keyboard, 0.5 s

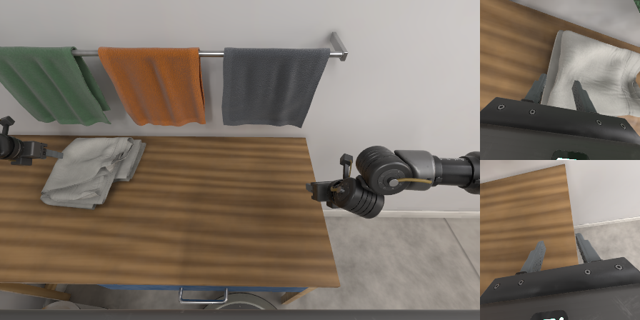R 250 591 356, -4 79 62, 100 0 7, 60. L -661 593 481, 3 87 50, 100 -4 2, 51. Base. Head 0 52. Camera 1521, 0 79 61, 100 0 0

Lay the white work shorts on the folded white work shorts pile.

L> d29 r30 s33 k1 e8 j2 z4
